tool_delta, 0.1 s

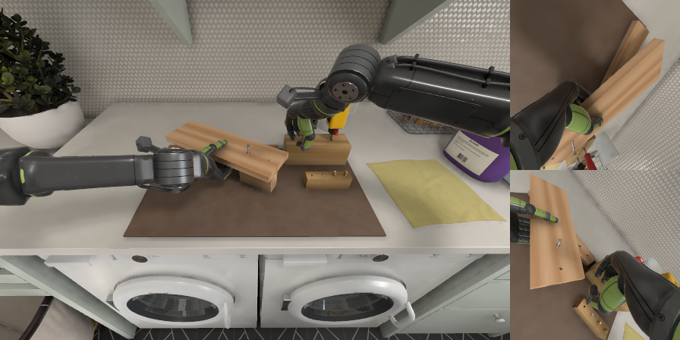R 103 302 437, 1 100 1, -34 -1 94, 8, tips 17 31 106, 18 64 107, 6 43 74, -10 40 66, -21 39 59. L -91 344 482, 44 -2 90, 18 -98 -11, 12, tips 13 -32 124, 18 -60 125, 4 -58 124, -13 -55 121, -27 -56 109. Base. Head 0 41. Camera 437, 0 66 75, 100 0 0

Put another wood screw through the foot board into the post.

R455477511501500500501t500500500i500500500m500500500r500500500l499500499 L500501500500500500488t500476491i501522490m500505498r501503499l500500500 B500500500 E499500
